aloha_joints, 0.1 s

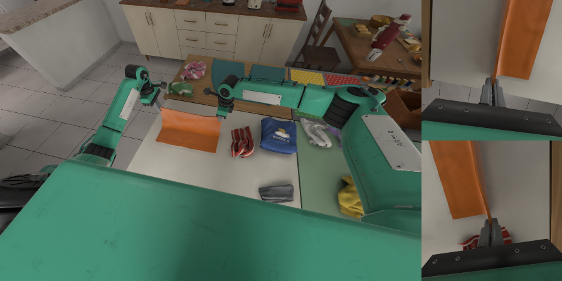R joints 82 10 -100 80 84 -69 -17, 609 69 936, 5 13 -99, 100 -1 5, 3. L joints 30 36 -11 90 -132 109 102, 609 407 936, 4 -14 -99, -100 0 -4, 3. Torso joints 726. Base. Head 12 58. Camera 124 16 1502, 51 11 -85, 21 -98 0
[0.530, 0.625, -0.198, 1.569, -2.305, 1.906, 1.784, 0.03, 1.434, 0.166, -1.749, 1.400, 1.461, -1.209, -0.300, 0.03, 0.726, 0.000, 0.000, 0.000, 0.208, 1.013]

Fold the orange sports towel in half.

[0.478, 0.673, -0.205, 1.640, -2.280, 1.821, 1.806, 0.00, 1.450, 0.171, -1.781, 1.471, 1.376, -1.188, -0.207, 0.00, 0.725, 0.000, 0.000, 0.000, 0.208, 1.013]
